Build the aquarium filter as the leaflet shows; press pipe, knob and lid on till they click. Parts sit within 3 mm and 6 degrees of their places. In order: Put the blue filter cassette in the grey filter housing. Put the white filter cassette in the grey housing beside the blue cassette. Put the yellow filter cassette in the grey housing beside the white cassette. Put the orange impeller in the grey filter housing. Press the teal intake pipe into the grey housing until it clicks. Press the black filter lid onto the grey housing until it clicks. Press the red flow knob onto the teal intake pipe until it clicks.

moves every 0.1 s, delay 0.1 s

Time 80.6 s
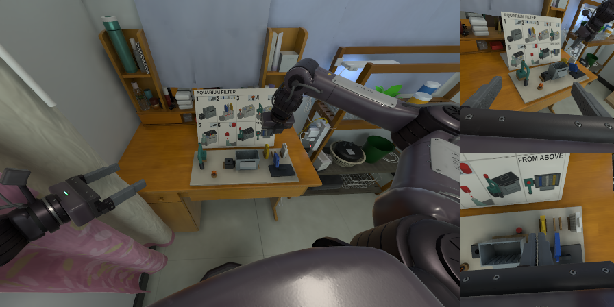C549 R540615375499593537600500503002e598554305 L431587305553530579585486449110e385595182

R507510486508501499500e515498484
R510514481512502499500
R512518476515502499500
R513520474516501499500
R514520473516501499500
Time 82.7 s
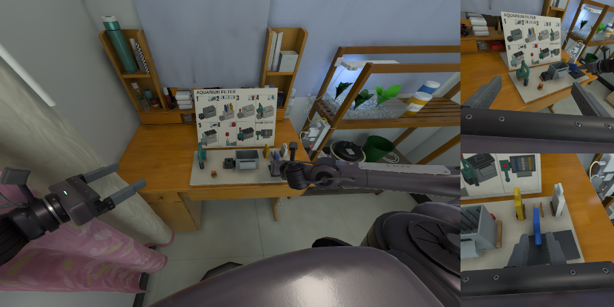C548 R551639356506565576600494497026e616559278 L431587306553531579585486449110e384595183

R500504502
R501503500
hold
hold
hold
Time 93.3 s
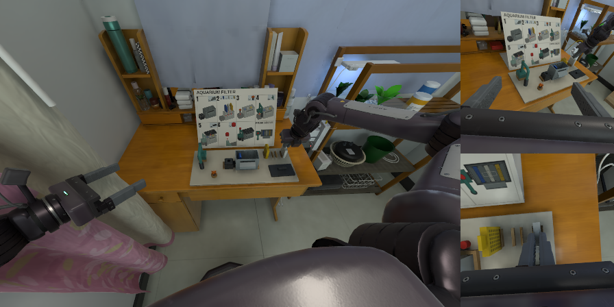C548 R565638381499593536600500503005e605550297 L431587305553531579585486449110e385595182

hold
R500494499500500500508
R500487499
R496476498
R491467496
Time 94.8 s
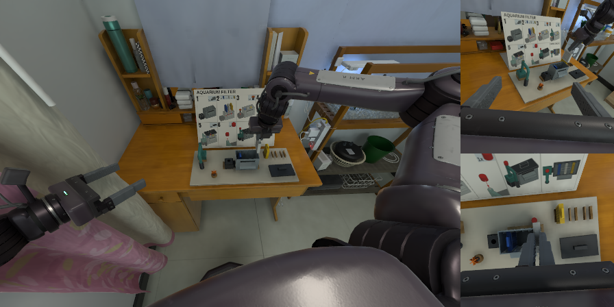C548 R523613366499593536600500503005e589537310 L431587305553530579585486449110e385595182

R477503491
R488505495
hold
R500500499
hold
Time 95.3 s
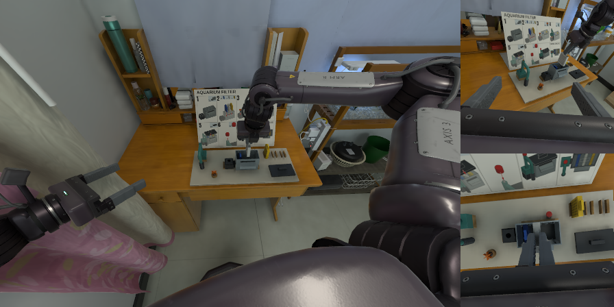C548 R516615364499593536600500503005e583536313 L431587305553530579585486449110e385595182

hold
R500504499500499500500
R500508499
R501512499
R501515500
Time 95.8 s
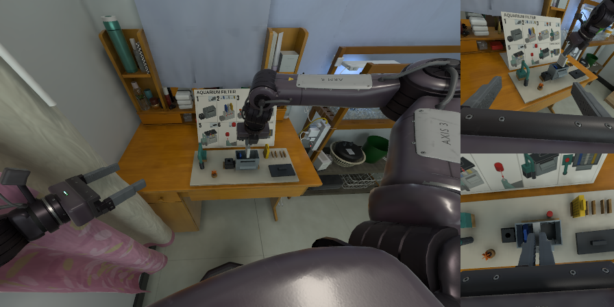C548 R516618364499593536600500504005e583537313 L431587305553530579585486449110e385595182

R501518500
R500520499
R500524499
R501526499
R501523499
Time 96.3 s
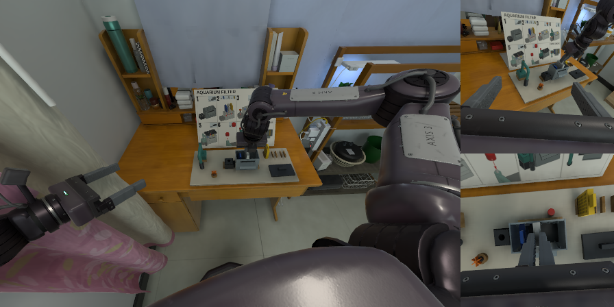C548 R516631364499593536600500504005e582543315 L431587305553530579585486449110e385595182

R500517499
R500511499
R500507499
R500504499
hold
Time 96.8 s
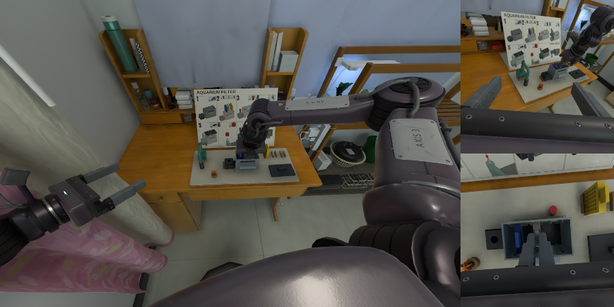C548 R516637364499593536600500504005e582545316 L431587305553530579585486449110e385595182

hold
hold
R501500499500500500510
R501500499500500500509
hold
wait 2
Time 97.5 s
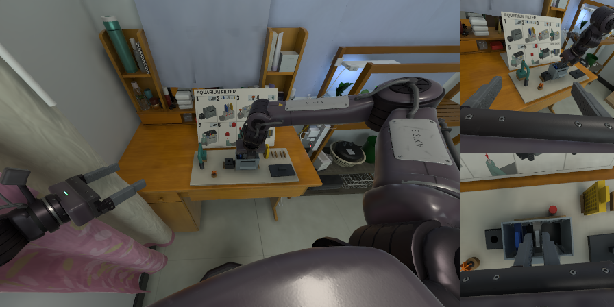C548 R516637364499593536600500504015e582545316 L431587305553530579585486449110e385595182

hold
R500496499
R500492499
R502487501500500500510e502493498
R506484503e505491496
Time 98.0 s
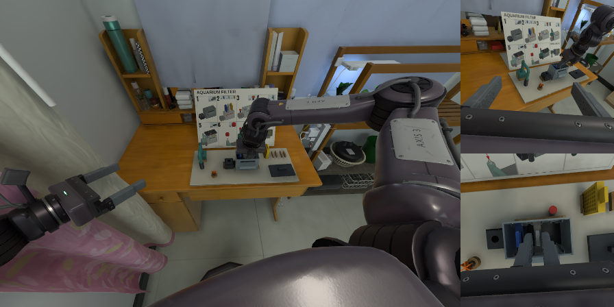C548 R516635364499593536600500504014e582544315 L431587305553530579585486449110e385595182

R515484507e511494493
R526488514e516497490
R535491520
R539494523
R538497523
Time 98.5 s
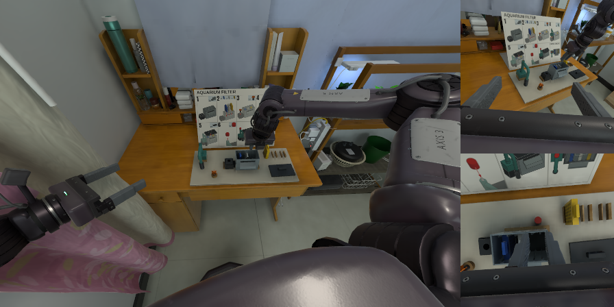C548 R528629372499593536600500504024e591543310 L431587305553530579585486449110e385595182

R535500520500501500500
R527502515
R516505508
R507505503500500500500
hold
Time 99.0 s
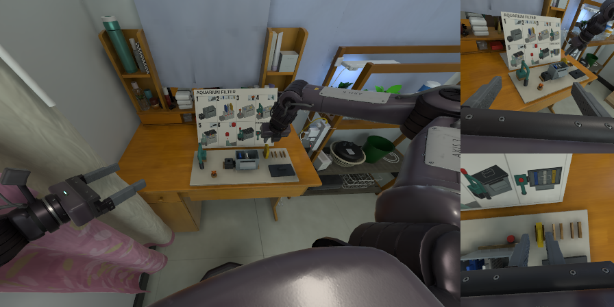C548 R543630380499593536600500504024e595545306 L431587305553531579585486449110e385595182

hold
hold
hold
R500506499
R500513499
R500516499
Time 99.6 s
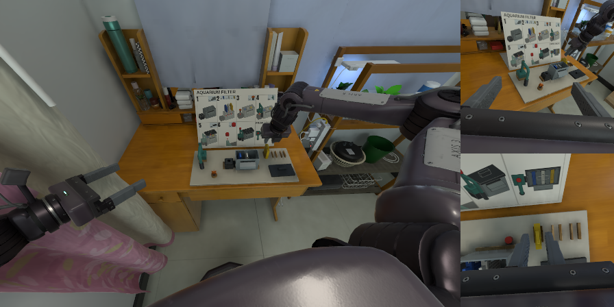C548 R543632380499593536600500503024e595546307 L431587305553530579585486449110e385595182

R500515499500500500482
R500510498
R500504499
R500500499
hold
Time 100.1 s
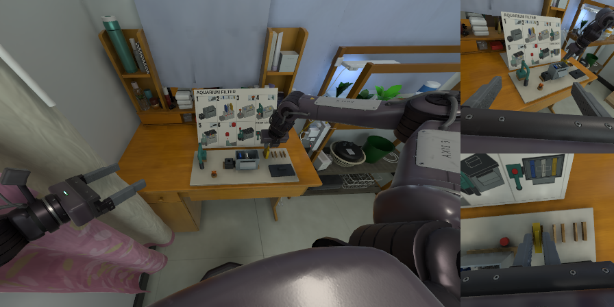C548 R543638380499593536600500503005e595548308 L431587305553531579585486449110e385595182

hold
hold
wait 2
R500494499
R500488499e499494500
R498478498e499489499
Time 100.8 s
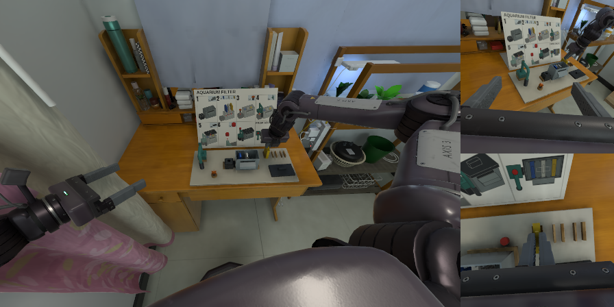C549 R543636380499593536600500503005e595547307 L431587305553531579585486448110e385595182

R496469495
R489464489
R481465483
R473470478
R470476475500499500500
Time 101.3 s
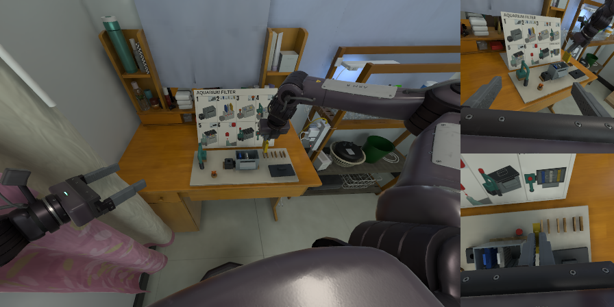C548 R534619374499593536600500503005e594541307 L431587305553530579585486448110e385595182

R472483475
R476490479
R484498486
R492504492
R498504497
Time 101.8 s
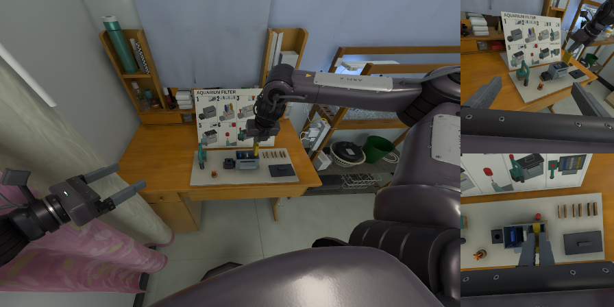C548 R524615365499593536600500504005e590538309 L431587305553530579585486449110e385595182

hold
R501499499
hold
R500499499
hold
R500502499
R501505500
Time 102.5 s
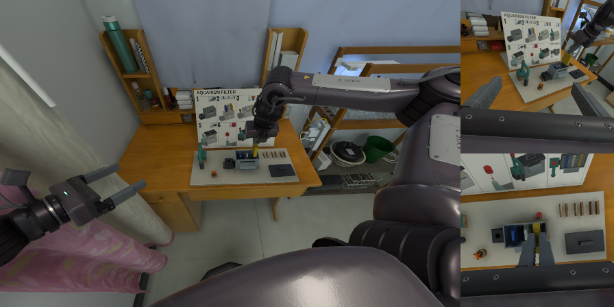C548 R523616364498593536600500504005e590539309 L431587305553530579585486449110e385595182

R501510500e497500502
R501514500
R500516499
R500518499
R500522499
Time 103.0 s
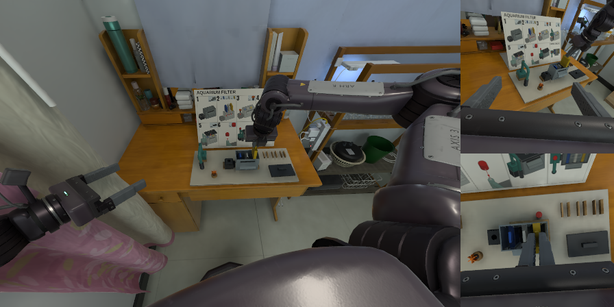C548 R524623365499593536600500504005e589541310 L431587305553530579585486449110e385595182

R500526499
R500525499
R501520499
R500513499
R500509498
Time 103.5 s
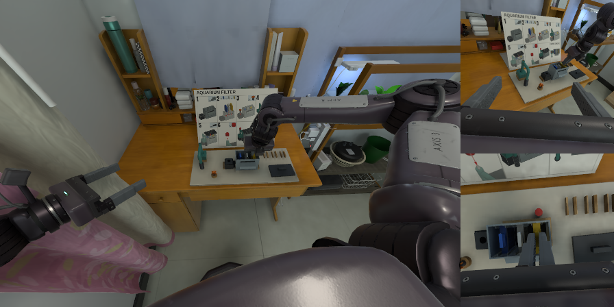C549 R524635365498593536600500504005e588545312 L431587305553531579585486449110e385595182

R500506499
hold
hold
hold
hold
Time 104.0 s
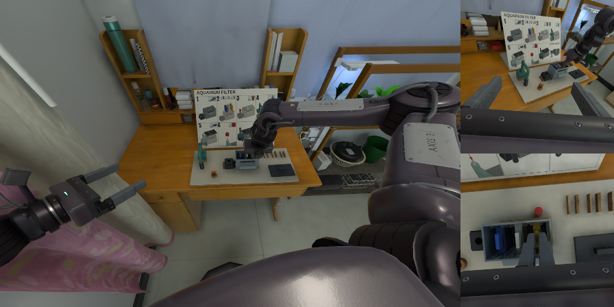C548 R523637365499593536600500504005e588546313 L431587306553530579585486449110e385595182

hold
hold
hold
R500500500500500500509
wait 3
R501498498
R501494498
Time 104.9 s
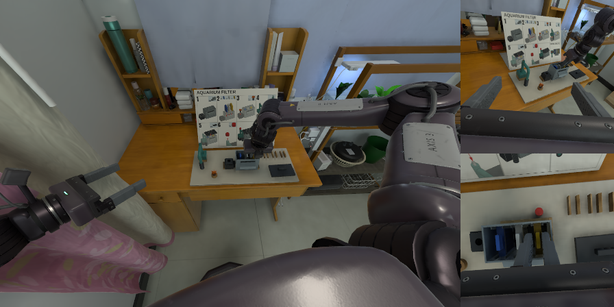C549 R523638365499593536600500504014e588546312 L431587305553530579585486449110e385595182

R500488499500500500524
R495485497
R489485495
R474489490
R457494485
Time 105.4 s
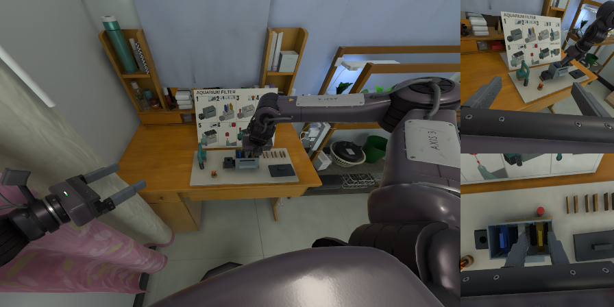C549 R520632363503593536600496502031e583543314 L431587305553531579585487449110e384595182

R440500480499499504500
R440509479e453500518
R445506482e453500514
R451506481e453504511
R457509482e454507508
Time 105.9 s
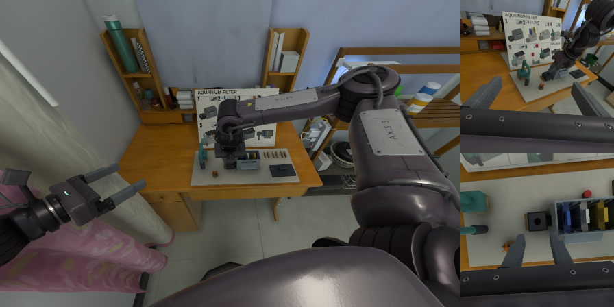C549 R491634354500593536600499503038e560543323 L431587305553530579585486449110e386595182

R462513485e458509505
R473514490e470508502
R486513494
R497508498
R501502499
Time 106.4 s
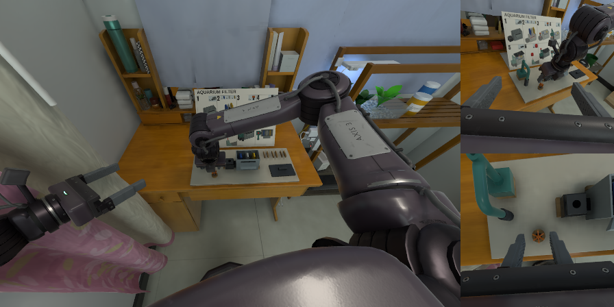C548 R478640349499593536600500503038e546546325 L431587305553530579585486449110e386595182

hold
hold
hold
hold
hold
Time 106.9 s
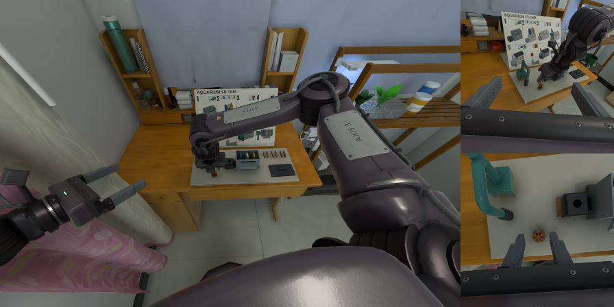C548 R478640349499593536600500503038e546546325 L431587305553530579585486449110e385595182

R503500500
hold
hold
hold
R501506498
R501512497
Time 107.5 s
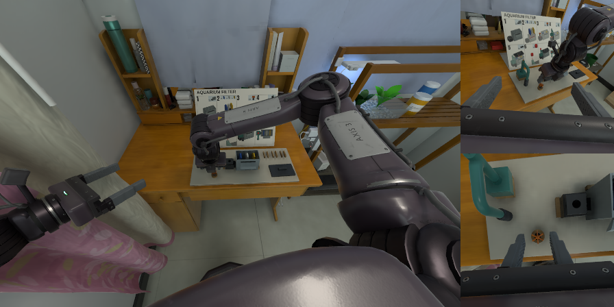C548 R478641349499593536600500503038e546547325 L431587305553530579585486449110e385595182

R501515498
R501514499500500501480
R501510499
R501504500
hold
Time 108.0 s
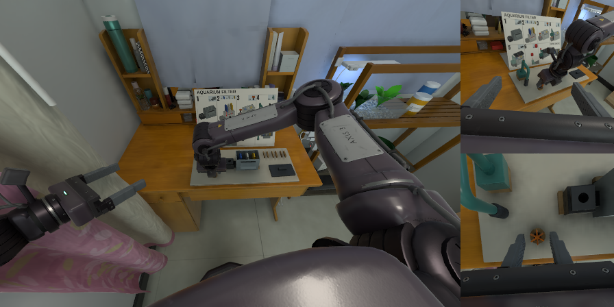C548 R478648349498594535600500503025e545550325 L431587305553530579585486449110e385595182

hold
hold
hold
R501494499
R502488500500501500500
R505483503500505500500
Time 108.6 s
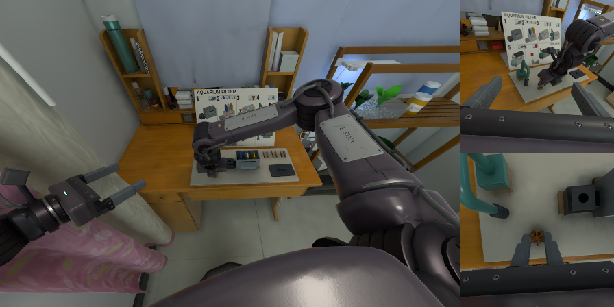C548 R478646349499594535600500503021e546549325 L431587305553530579585486449110e385595182

R509481506500510500500
R515482511500514500500e500483498
R520484516500516500500e501483498
R522485517500517500500e502486498
R524488517500518500500e501485497
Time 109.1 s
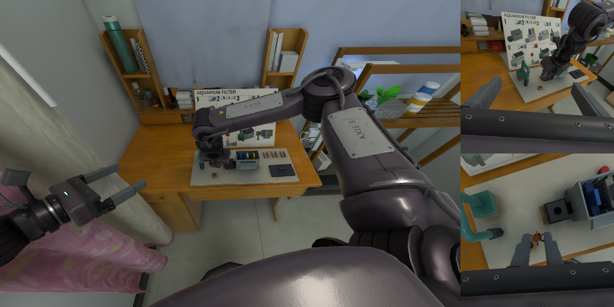C548 R486637356508594534597500477021e548542324 L431587305553530579585486448110e386595182

R523490518501517500500e501490498
R521493515500515500500e503496499
R515499510500511500500e501501500
R509503506500507499500e498505501
hold
